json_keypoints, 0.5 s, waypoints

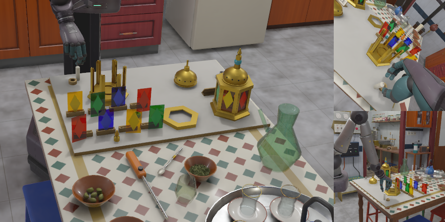R 430 32 105, 0 0 -100, 87 50 0, 28, tips 15 25 124, 23 68 125, 6 68 125, -10 40 66, -21 39 60. Camera 2153 218 1039, -83 8 -55, 4 100 8
{"arm": {"points": [430.3, 31.8, 224.7, 409.2, 20.0, 104.8, 450.7, 43.9, 104.6], "thumb": [14.7, 25.2, 124.3], "index": [23.4, 67.9, 125.2], "middle": [6.0, 68.2, 125.2], "ring": [-9.8, 40.0, 66.2], "little": [-21.4, 39.0, 59.7]}}

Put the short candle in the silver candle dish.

{"arm": {"points": [431.4, 32.3, 183.5, 414.7, 22.9, 63.6, 447.3, 41.6, 63.5], "thumb": [14.7, 31.2, 124.3], "index": [23.5, 63.9, 125.2], "middle": [6.0, 63.2, 125.2], "ring": [-9.9, 40.5, 66.0], "little": [-21.2, 39.0, 60.0]}}
